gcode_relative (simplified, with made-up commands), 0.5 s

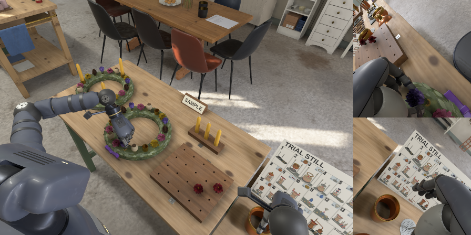R 469 -363 216, 0 0 -100, 100 0 0, 96, tips 15 -12 123, 21 106 124, 4 106 125, -13 107 122, -28 104 102. L 409 255 58, -1 0 -100, 15 99 0, 15, tips 15 -26 124, 15 -67 125, 7 -45 63, -10 -42 56, -22 -41 51. Base. Camera 104 -287 869, 53 42 -73, 65 -76 4

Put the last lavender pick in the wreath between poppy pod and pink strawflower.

T2 G91 G1 X-0.1 Y0.0 Z-9.6 A0.0 B0.0 C0.0 S0.3
T2 M100 (thumb) 0.7 0.2 0.9
T2 M100 (index) -0.5 -1.0 0.3
